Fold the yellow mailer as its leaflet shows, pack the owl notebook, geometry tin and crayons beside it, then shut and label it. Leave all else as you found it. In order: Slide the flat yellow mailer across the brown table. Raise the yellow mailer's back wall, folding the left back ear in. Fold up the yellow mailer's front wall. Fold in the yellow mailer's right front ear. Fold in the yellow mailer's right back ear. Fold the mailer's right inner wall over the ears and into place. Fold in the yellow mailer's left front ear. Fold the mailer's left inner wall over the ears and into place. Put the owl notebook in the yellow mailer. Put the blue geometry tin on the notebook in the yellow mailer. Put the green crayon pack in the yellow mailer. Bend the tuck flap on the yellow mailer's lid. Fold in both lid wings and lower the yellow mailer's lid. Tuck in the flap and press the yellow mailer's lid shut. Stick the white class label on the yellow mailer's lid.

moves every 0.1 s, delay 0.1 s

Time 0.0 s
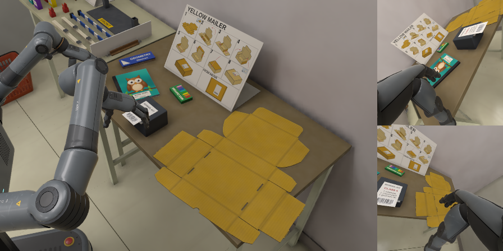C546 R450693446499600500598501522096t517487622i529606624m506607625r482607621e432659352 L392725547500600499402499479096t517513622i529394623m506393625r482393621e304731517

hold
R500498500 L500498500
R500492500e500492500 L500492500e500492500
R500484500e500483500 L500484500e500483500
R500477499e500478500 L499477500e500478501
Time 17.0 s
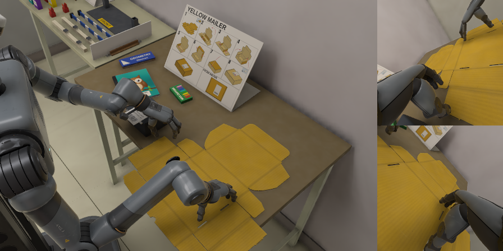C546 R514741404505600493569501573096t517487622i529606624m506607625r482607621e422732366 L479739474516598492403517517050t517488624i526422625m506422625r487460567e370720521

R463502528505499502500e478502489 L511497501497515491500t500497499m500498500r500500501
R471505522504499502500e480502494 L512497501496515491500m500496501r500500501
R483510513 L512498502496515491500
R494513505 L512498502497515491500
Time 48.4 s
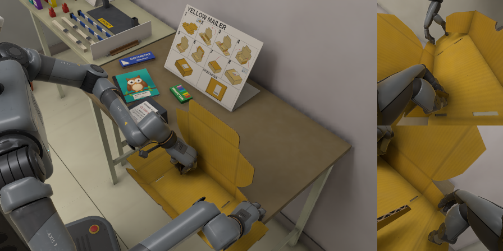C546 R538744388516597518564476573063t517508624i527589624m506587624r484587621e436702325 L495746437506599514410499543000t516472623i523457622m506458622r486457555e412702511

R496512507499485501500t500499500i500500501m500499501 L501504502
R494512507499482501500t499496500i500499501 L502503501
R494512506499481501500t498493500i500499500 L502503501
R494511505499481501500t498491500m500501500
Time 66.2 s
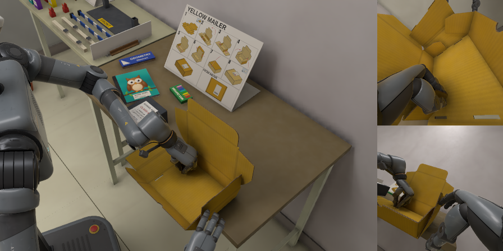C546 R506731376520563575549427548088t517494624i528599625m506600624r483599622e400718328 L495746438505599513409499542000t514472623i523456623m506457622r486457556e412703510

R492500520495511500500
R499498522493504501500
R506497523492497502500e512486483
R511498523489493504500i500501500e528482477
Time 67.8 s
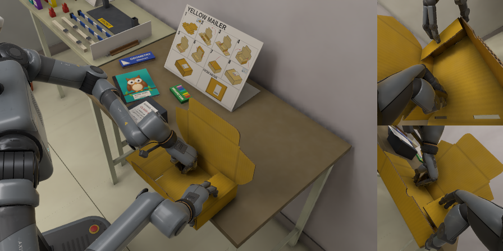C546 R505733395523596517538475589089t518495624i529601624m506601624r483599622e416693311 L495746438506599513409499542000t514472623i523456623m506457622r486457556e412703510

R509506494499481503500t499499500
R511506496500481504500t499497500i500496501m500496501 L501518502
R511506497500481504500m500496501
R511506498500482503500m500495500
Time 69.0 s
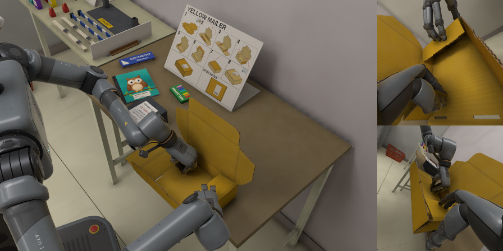C546 R509734392507596526491474596087t516495624i528597625m506599625r483599622e433694318 L495746438505599513409499542000t514472623i523456623m506457622r486457556e412703510

R508503502502488504500t500509499i499489500m500488500r501489500
R509503502502488504500t500509499i499488500m500488500r501488500
R509503503502488504500t500512500i499487500m500488500r501488500
R509503503502487503500t500513500i499492500m500492500r501488500
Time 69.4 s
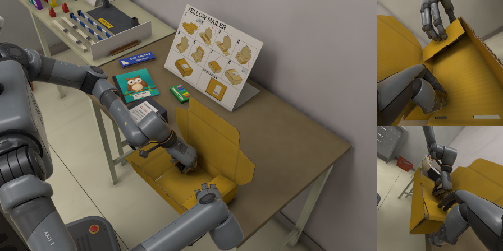C546 R510734394499595531476470592065t517506623i527585625m506590625r484586621e440696324 L495746438505599513409499542000t514472623i523456623m506457622r486457556e412703510

R510503502501487503500t500501500i500501500m500501500r500499500
R510502502500488503500t501500500i500501500m500502500r500499500
R510502504499488503500t500501500i500499500m500502500r500501500
R510501505498487503500t500505500i500495500m500497500r500499500
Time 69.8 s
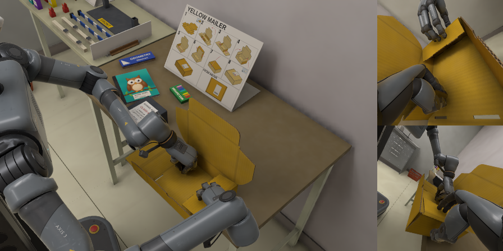C546 R512733396489594533460466585054t517513623i527581625m506586625r485579621e449696332 L495746438506599513409499542000t514472623i523456623m506457622r486457556e412703510

R510500505498488502500t500505500i500494500
R509500504499490501500t500504500i500494500m500496500
R507502502499494501500t500505499i499493499m500496499r500499500
Rt500506499i499493499m500496499
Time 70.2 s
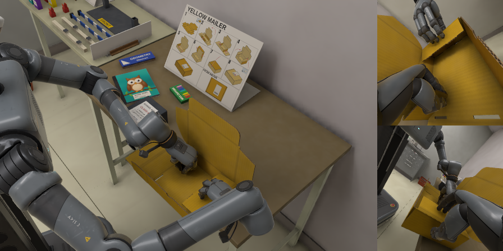C546 R515732398481594529447466577046t517518623i526578625m506583625r485578621e458694341 L495746438505599513409499542000t514472623i523456623m506457622r486457556e412703510

R503503500t500507499i499492499m500496499r500499500
Rt501506499i499492499m500496500r500499500
Rt501506499i499491499m500496500r500498500
Rt500507499m500496500
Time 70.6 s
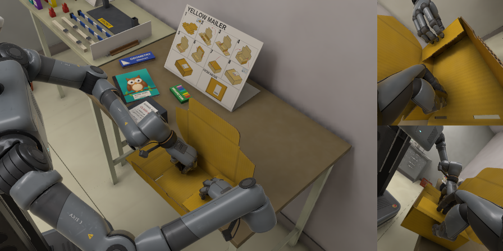C546 R515732398480594528445466576034t517525622i526575624m506578624r485577621e459694342 L495746438505599513409499542000t514472623i523456623m506457622r486457556e412703510

Rt500504500i499492499
Rt500499501i500496500m500500501
Rr500499500
Rt500497501i500498500 L501517502
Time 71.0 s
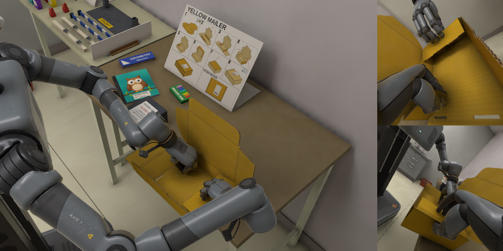C546 R515732398480594528445466576031t517526623i526572625m506576625r485576621e459694342 L495746438505599513409499542000t514472623i523456623m506457622r486457556e412703510

Rt500497500m500501500 L501513502
Rt500496500i500499500 L501508502
R504505500495499498500t500495500i500502500m500498500r500499500 L501502502
R505507500489497496500 L500497501
R504510501487497495500m500496500 L500496500
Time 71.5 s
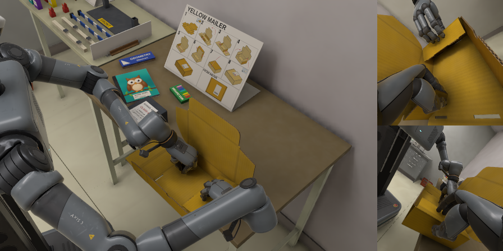C546 R516733397482596523444471577037t517521623i526573625m506577625r485575621e460693342 L495746438505599513409499542000t515472623i523455623m506457622r486457556e412703511

R502514502487497496500
R501516502488497497500m500496500
R501518502489497498500
R501518501489497498500r500499500 L501503500
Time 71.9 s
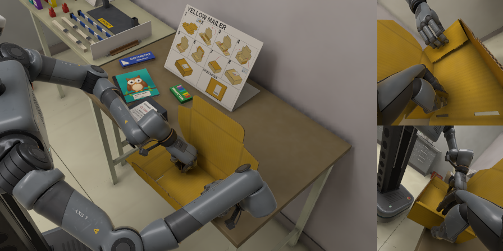C546 R517739398486599504438488578038t517520623i526574625m506575625r485575621e462693346 L495745438505599513409499542000t516472624i523456623m506457622r486456556e412703511

R500517501490498498500 L501507501i500503498e499499502
R500511501493499499500r500498500 L500510501
L500512502
R501502500m500498499 L500511502t501487496
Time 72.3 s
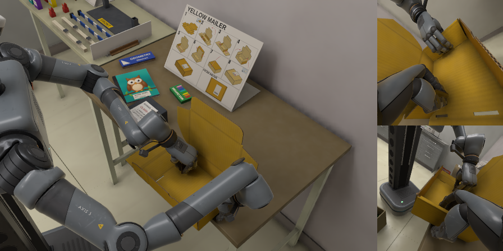C546 R517744398488599493436498577037t517520623i526574625m506573625r485575621e463693348 L495746438506599513410499543000t515472624i523455623m506457622r486457555e412702511

hold
hold
L500510502i500504499
Rt500501500i500498500m500499500
R502502500499499500500t500504500i500495500m500501500r500499500
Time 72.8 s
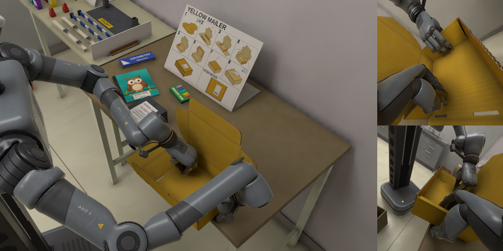C546 R517744398488599492436498577037t517520623i526574625m506573624r485574621e463693348 L496746438505599514410499543000t515472623i523455623m506457622r486457555e412702511

R502503499499498501500r500499500
Rt500504500i499495500r500499500 Lt500487497
R502504499t500503500i500500499r500501500
R502504499500500501500t500503500r500501500
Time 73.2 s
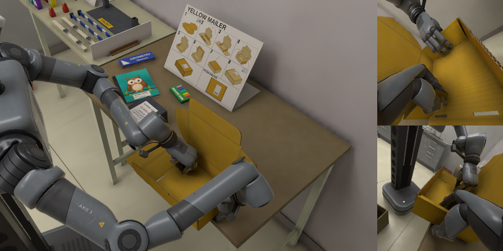C546 R517744398488599492434498575032t517524623i526571625m506574624r485574621e463693349 L496746438506599514410499543000t515472623i523455623m506457622r486457555e412702511

R502504499501500502500t500503500r500499500
R503503498504500504500t500503500i500501500m500501500r500499500
R504501497507500506500t500503500
R504501496508500507500i500501500
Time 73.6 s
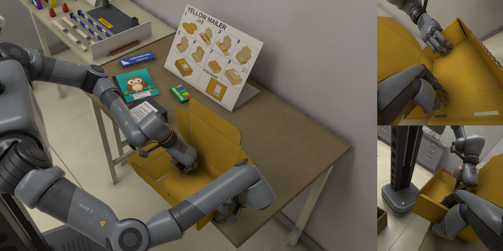C546 R517745397483598496434492575030t517527623i526573624m506575624r485575621e464693351 L496746438506599514410499543000t515472623i523455623m506457622r486457555e412702511

R505501496508500508500t500502500r500499500e507493511
R505500495509500508500t500502500i500501500m500500501r500499500e510488511
R506500495509501508500m500500501
R505500496506501505500t499502500m500499500r500499499
